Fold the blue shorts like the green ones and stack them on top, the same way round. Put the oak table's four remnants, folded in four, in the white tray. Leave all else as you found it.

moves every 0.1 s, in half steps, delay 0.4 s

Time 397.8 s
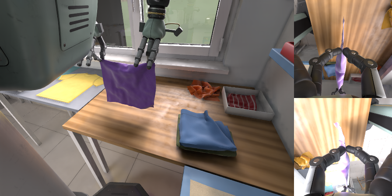C535 R502545379486599491465486407000t500497641i523603629m500513644r477602629e574455352 L446545401510599496537500593000t500508643i523398629m500490644r477397629e369451402

hold
hold
hold
hold
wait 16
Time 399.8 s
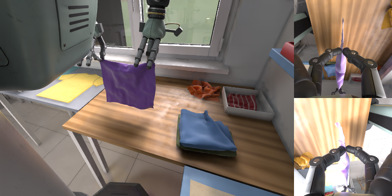C535 R502545379486599491465486407000t500497641i523603629m500513644r477602629e574455352 L446545401510599496537500593000t500508643i523398629m500490644r477397629e369451402

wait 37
R497508492 L494508492
R496520484 L491520486
R494532483 L490530484
R496538484 L490536487
R497536492 L493536493
R500530500503500500500 L499528501501500499500
R506522517506502497500 L506522517504500499500
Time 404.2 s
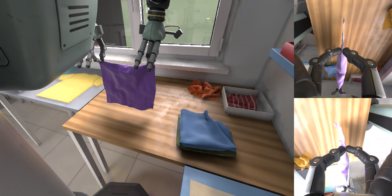C535 R501547378486599491465486407000t500497641i523603629m500513644r477602629e574456352 L446547399510599496537500593000t500508643i523398629m500490644r477397629e368453402

R513516533508502497500 L511518534504500499500
R518512549508500497500e496498507 L517514548504500499500
R523514557507500499500e494498508 L521514558506500497500
R521514558508500497500 L521516558506498497500
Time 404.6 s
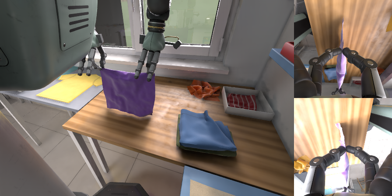C535 R501555377486599491465487407000t500497641i523603629m500513644r477602629e574460354 L445555398510599496537500593000t500508643i523398629m500490644r477397629e368458403

R520518554508502497500 L521518555506498497500
R518520549507502496500 L517520551
R518522549510500496500 L517524548504500499500
R517524548510500496500 L517526548506500497500
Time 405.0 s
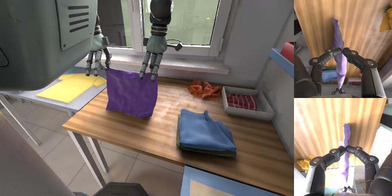C535 R505559387487599497465492407000t500497641i523603629m500513644r477602629e574461355 L449559408511599499537496593000t500508643i523398629m500490644r477397629e372460404

R517528548508502497500 L517528548506500497500
R517528545508502497500 L516530547506500497500
R516528544510500496500 L517532545506500497500
R516528541510500496500e489506517 L516530541
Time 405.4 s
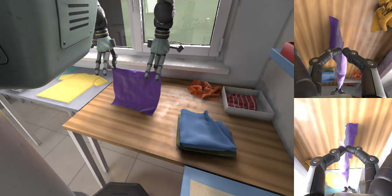C535 R510564399490599503464499407000t500497641i523603629m500513644r477602629e572463357 L453564420512599502536494593000t500508643i523398629m500490644r477397629e378463405

R514530540508502497500 L514530540504498499500
R514532540508502497500 L514532540
R513532535508500497500 L513534535504500499500
R510524530508500497500 L509526528504500499500
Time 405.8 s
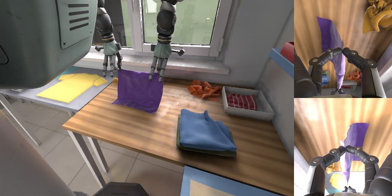C535 R514571410492599509463505407000t500497641i523603629m500513644r477602629e571466360 L458571431514599505536490593000t500508643i523398629m500490644r477397629e383468405

R506516520 L506518520504500499500
R501506510 L501508510
hold
R497498497501500499500
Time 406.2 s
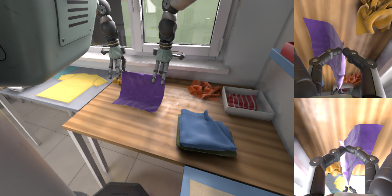C535 R518578418495599514463511408000t500497641i523603629m500513644r477602629e568469364 L461578440514599507535488593000t500508643i523398629m500490644r477397629e391473405

hold
hold
hold
hold
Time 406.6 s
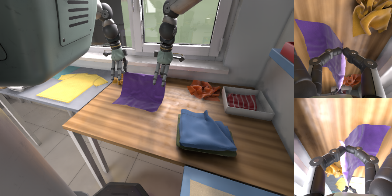C535 R519581422495599516463513408000t500497641i523603629m500513644r477602629e567470365 L462581443515598509535486593000t500508643i523398629m500490644r477397629e393475405

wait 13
R497508497 L497510497
R494520494 L496524496
R491532489 L491534492
R487538482499500501500 L489538486497500500500
R482538465496500501500 L483538469496500501500
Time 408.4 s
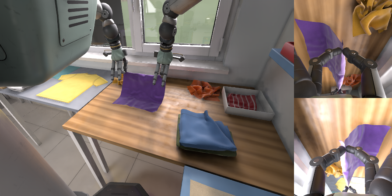C535 R519581422496599517463514408000t500497641i523603629m500513644r477602629e567470365 L462581443515598509535486593000t500508643i523398629m500490644r477397629e393475405

R476534453494500503500 L479532456494500503500
R474534449494500503500 L474530452494500503500
R477536449494498503500 L476532453494500503500
R479538453494498503500 L480534458493502501500
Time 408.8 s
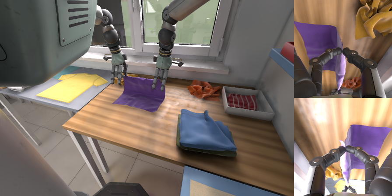C535 R517588419495599516463513408000t500497641i523603629m500513644r477602629e566474366 L461588442515599508535487593000t500508643i523398629m500490644r477397629e393480404

R482538459494500503500 L480536460493502501500
R482538462494500503500e487520510 L482536465494500503500
R482536462494500503500 L483536463494500503500
R483530466496498501500 L486532466496500501500
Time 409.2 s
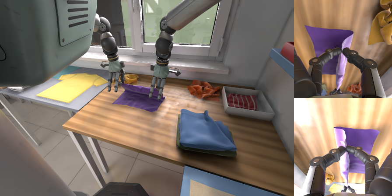C535 R513596409493599512463508407000t500497641i523603629m500513644r477602629e566479365 L457595432512599504536492593000t500508643i523398629m500490644r477397629e389484404

R484528468496498501500 L486530469496500501500
R487528473496500501500 L487528473496502501500
R491524483 L490522482
R494518489 L494516489
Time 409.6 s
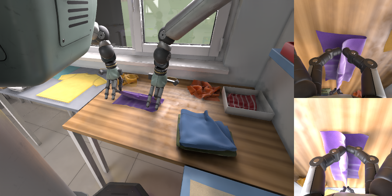C535 R509604401491599507463503407000t500497641i523603629m500513644r477602629e565483366 L453604424511599499536497593000t500508643i523398629m500490644r477397629e388489403

R497512494 L497510494
R499506496 L497504497
hold
hold
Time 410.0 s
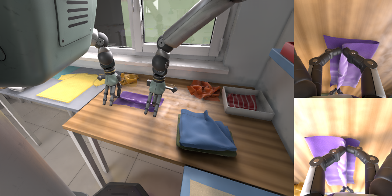C535 R506611395490599504463501407000t500497641i523603629m500513644r477602629e563487367 L451610419510599497537500593000t500508643i523398629m500490644r477397629e387493402

hold
R494498500 L496498499
R492498500 L493500499
R492498500 L492500500
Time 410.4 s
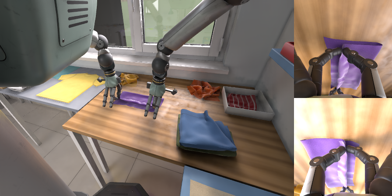C535 R506612394490599504463501407000t500497641i523603629m500513644r477602629e563489367 L450611418510599497537500593000t500508643i523398629m500490644r477397629e387494402

R493498501 L492500500
L493498499
L496498499
hold
hold
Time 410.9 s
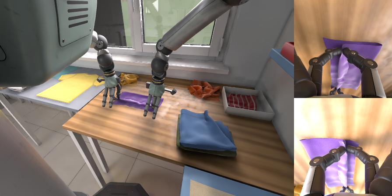C535 R505612395490599504463501407000t500497641i523603629m500513644r477602629e562489367 L450612419510599497537500593000t500508643i523398629m500490644r477397629e386494402

Rt500489504m500503503 Lt500509502m500495503
Rt500477505m500508503 Lt500515502m500491503
Rt500470504m500513503 Lt500519502m500487503
Rt500479502m500512501 Lm500488501
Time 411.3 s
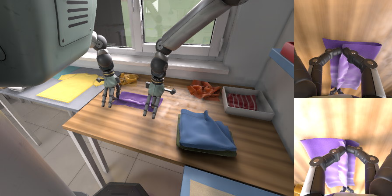C535 R505612395490599504463501407000t500497641i523603629m500513644r477602629e562489368 L449612419510599497537500593000t500508643i523398629m500490644r477397629e386494402

Rt500487500m500511500 Lt500511500m500489500
Rt500492500m500510500 Lt500510499m500490499
Rt500491500m500511500 Lt500511500m500489500
Rt500492500m500509500 Lt500511500m500489500
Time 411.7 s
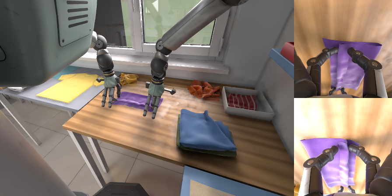C535 R505612395490599504463501407028t500476645i523603629m500522647r477602629e562489368 L449612419510599497537500593024t500522645i523398629m500480647r477397629e386494402

hold
hold
hold
hold
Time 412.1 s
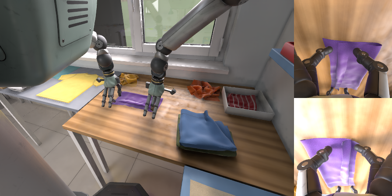C535 R505612395490599504463501407052t500465645i523603629m500534647r477602629e562489368 L449612419510599497537500593048t500533645i523398629m500468647r477397629e386494402

Lt500501500
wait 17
R489498500497500500500 L499500499497500500500
R479496504 L499502499496500501500
R472498506496500501500 L499504499494500503500
R467498504494498503500 L499504499494500503500
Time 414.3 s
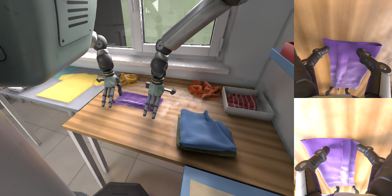C535 R505612395490599504463501407060t500461645i523603629m500538647r477602629e562489368 L449612419510599497537500593060t500540645i523398629m500462647r477397629e386494402

R467500499496498501500 L500502497496500501500
R472500494497500500500 L497502497
R479500487
R487498484
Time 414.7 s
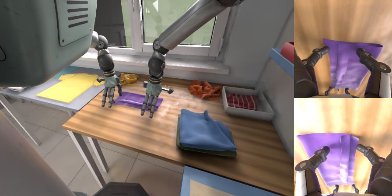C535 R501612396490599502463498407060t500461645i523603629m500538647r477602629e559490370 L449612419509599494537503593060t500540645i523398629m500462647r477397629e388494402

R490498479
R491498477
R491500477e497500503
R490500479
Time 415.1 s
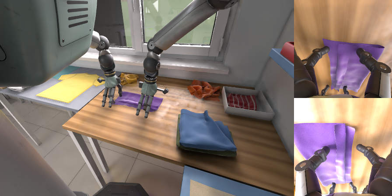C535 R495613395489599500464495407060t500461645i523603629m500538647r477602629e556491373 L449613419508599492537505593060t500540645i523398629m500462647r477397629e389495401

R489498480
R490498476
R491498477
R493498479
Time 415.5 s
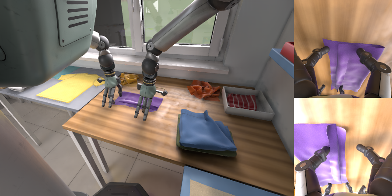C535 R494613391489599500464495407060t500461645i523603629m500538647r477602629e556492372 L449613419508599492537505593061t500540645i523398629m500462647r477397629e389495401

R494496483
R493496487
R496498493
hold
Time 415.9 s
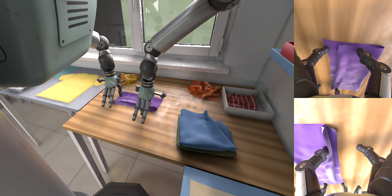C535 R492613386489599500464496407060t500461645i523603629m500538647r477602629e556492372 L449613419508599492537505593061t500540645i523398629m500462647r477397629e389495401

hold
hold
hold
hold
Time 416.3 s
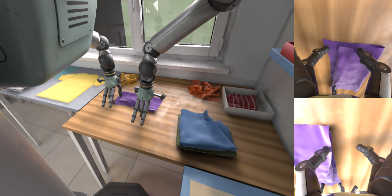C535 R491612384489599500464496407060t500461645i523603629m500538647r477602629e556493372 L449613419508599492537505593061t500540645i523398629m500462647r477397629e389495401

hold
hold
hold
R497502497 L499494496
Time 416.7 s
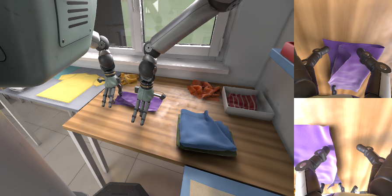C535 R491612384489599500464495407060t500461645i523603629m500538647r477602629e557493372 L449613419508599492537505593061t500540645i523398629m500462647r477397629e389495401

R496504496 L500492492
R497504494 L497492483
L494496475
R499500499 L493498470
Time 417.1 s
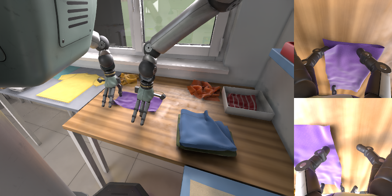C535 R491612384489599500464495407060t500461645i523603629m500538647r477602629e557493372 L449613419508599492537505593061t500540645i523398629m500462647r477397629e389495401

L491498466e490496501
L490498467
L491498472
L490500473
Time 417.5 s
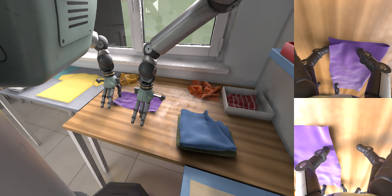C535 R491613383489599500464495407060t500461645i523603629m500538647r477602629e556493372 L448612414508599492537505593061t500540645i523398629m500462647r477397629e386495402

L491500475
L491500475
Rt500499500 L490500476
L489500475
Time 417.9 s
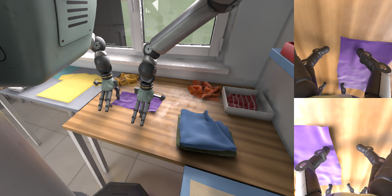C535 R491613383489599500464495407060t500461645i523603629m500538647r477602629e556493372 L447612408508599492537505593061t500540645i523398629m500462647r477397629e384494402

L490500476
L491500480
L493500484
hold
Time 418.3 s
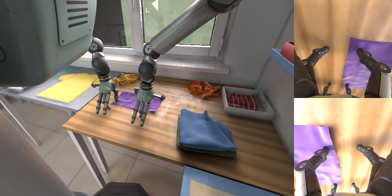C535 R491613383489599500464495407060t500461645i523603629m500538647r477602629e556493372 L445612403508599492537505593061t500540645i523398629m500462647r477397629e381494402

hold
hold
R499490499500504500500t500503500m500496500 L499492499t500497500m500504500
R499482499500508500500t500507500m500495500 L499486499t500493500m500507500
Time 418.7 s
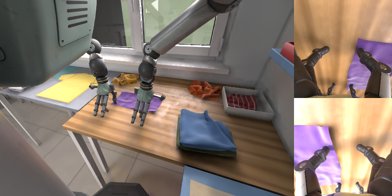C535 R491613383489599500464495407060t500460645i523603629m500538647r477602629e556493372 L444612400508599492537505593061t500540645i523398629m500462647r477397629e379495402

R499474501501514499500t500510500m500495500 L497478497t500490500m500510500
R497468503501520499500t500505500m500495500 L496472499t500488500m500511500
R497472506501524499500t500505500m500494500 L493470501t500497499m500505499
R496480507501526499500t500503499i500499501m500495499 L493472504t500487497i500503503m500520494r500504503
R496484510499528499500t500512497i500496504m500483495r500498502 L493474504t500498500i500500499m500502500r500501500
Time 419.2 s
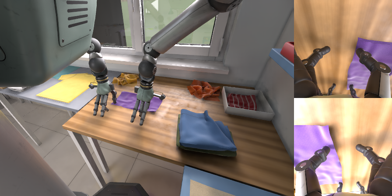C535 R491612383489599500461495408056t500462645i523603629m500536647r477602629e557493371 L444611400508599492537505593055t500538645i523398629m500465647r477397629e379494402

R494484514497532500500t500501500i500500501m500498500r500500499 L490474510t500496500m500500501r500499499
R492486517499532499500t500499501m500502501e490492513 L489474514t500495499i500500499m500506499r500499499
R490488518499530499500r500502498 L487474516t500485495i500501501m500524491r500502502
R490490521499530499500i500501499r500502498 L486474520t500500501i500496496m500498501r500499500
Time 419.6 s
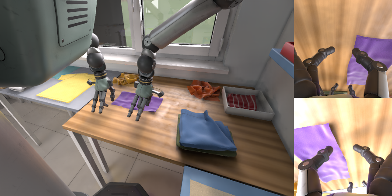C535 R490606385490599503444497417041t500469645i523603629m500528646r477602629e558491371 L443605400508599492537505593027t500526644i523398630m500481644r477399631e376490403

R490490521497530500500 L486474520i500496496
R489490523497530500500 L484476521
R490492524499530499500 L484476524i500498498
R489494523499530499500i500502498r500503498 L486476523
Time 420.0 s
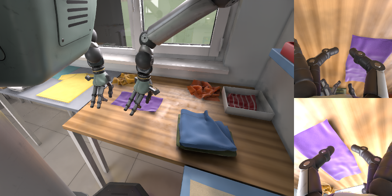C535 R489604389491600503428496431038t500471645i523602630m500526646r477599632e556490373 L441600403508599492537505593015t500521643i523402633m500488643r477399630e374486403

R489496523499530499500 L486476520i500495495
R489496523499530499500r500504496 L486476520
R490496521499532499500 L486478520501500499500
R492498523497532500500r500502498 L489478520504500499500
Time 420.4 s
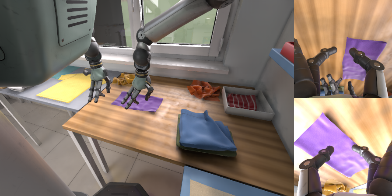C535 R487602394492600503414495450039t500471645i523601631m500527647r477598633e554491375 L438595409508599492537505593027t500524645i523402634m500479647r477397629e371482404

R490500524497530500500 L490478518504500499500e492480500
R489500523499530499500 L489478520504500499500
R489500523499530499500 L487478518504500499500
R489502523499530499500e475504514 L487478518506500497500
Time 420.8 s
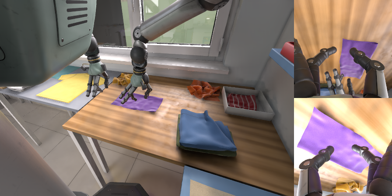C535 R485602399494600503404495471039t500471645i523601631m500527647r477602630e550492377 L435590413508599492537504593028t500524645i523402633m500478647r477397629e368479404

R489504523499532499500e475504514 L489480520506498497500
R487504524499530499500 L490480521506498497500
R487504524499530499500 L490480521504500499500
R487504524500530500500 L492480520506500500500
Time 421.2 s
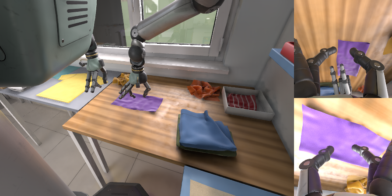C535 R483602405495600502400495494039t500471645i523601631m500527647r477603629e547494379 L433586418509599495537501593028t500524645i523402633m500478647r477397629e365475403

R490506521500530500500 L490480518507500499500
R490506518499524499500 L493484516
R493504513499518499500 L494488511
R496502507500510500500 L497494506501498499500
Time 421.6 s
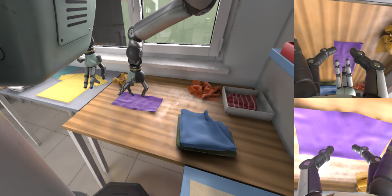C535 R481603411497600501402497517039t500471645i523601631m500527647r477603629e541495382 L431582423511599499537497593029t500524645i523402633m500478647r477397629e362472403

hold
L500498497
hold
hold
